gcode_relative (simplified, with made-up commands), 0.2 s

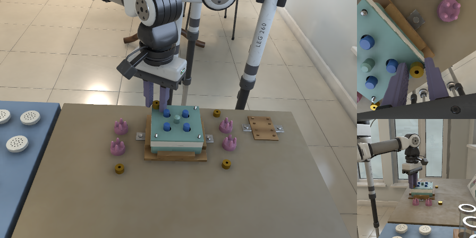R 622 -23 67, 0 1 -100, -8 -100 -1, 24. Base. Camera 1074 155 489, -70 -19 -69, -33 94 8

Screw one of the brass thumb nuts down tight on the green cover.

G91 G1 X0.0 Y-0.1 Z0.0 A0.5 B-0.3 C23.8 S10.9
